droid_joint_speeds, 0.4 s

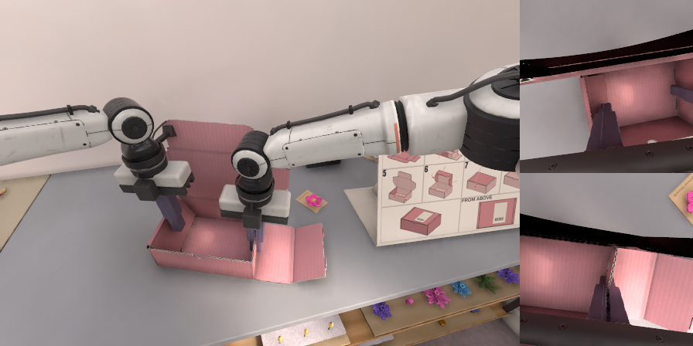R joints 99 8 -116 84 102 -67 83, 464 -10 15, 1 0 -100, -20 -98 0, 3. L joints 94 37 -101 91 97 -78 42, 496 165 61, -1 -8 -100, -19 -98 8, 0. Torso joints 301. Base. Camera 153 -5 499, 76 -3 -65, -4 -100 0

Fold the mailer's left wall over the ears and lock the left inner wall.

[0.00, 0.00, 0.00, 0.00, 0.00, 0.00, 0.00, 1.00, -0.10, 0.17, 0.09, -0.07, 0.16, 0.08, -0.28, 1.00, 0.000, 0.000, 0.000, 0.000]
